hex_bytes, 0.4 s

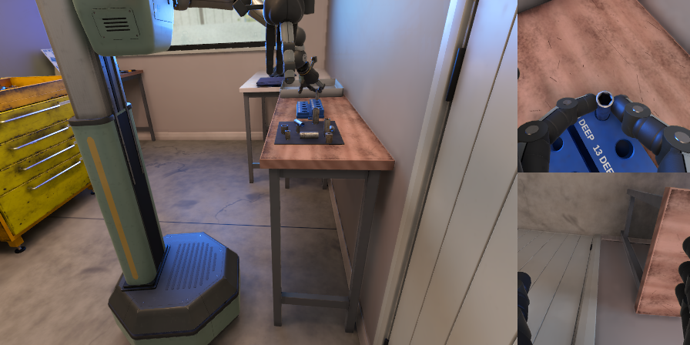R 49 65 605, 0 100 0, -5 0 100, 126, tips 0 -75 145, 23 74 147, 0 74 147, -23 74 147. L 270 242 1364, 48 67 57, 74 3 -67, 9, tips 0 15 145, 23 -77 145, 0 -12 146, -23 -88 141. Base. Camera 1128, -2 44 90, 100 5 0

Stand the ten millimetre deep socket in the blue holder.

8008008008008008000008008008008008008008008008008008008007A9804843800800800FFF800800800800800800800800800800800800800800800
